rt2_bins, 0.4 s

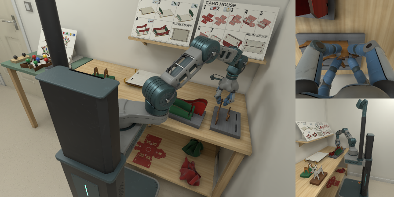R 494 -456 910, 0 0 -100, 67 -74 0, 27, tips 0 -23 157, 22 0 158, 0 23 157, -23 0 157. Base. Camera -475 -316 1487, 78 27 -57, 37 -93 6

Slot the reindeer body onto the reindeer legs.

0 128 128 111 128 128 128 233 128 133 128 123 128 128 128 124 128 132 128 128 128 128 128
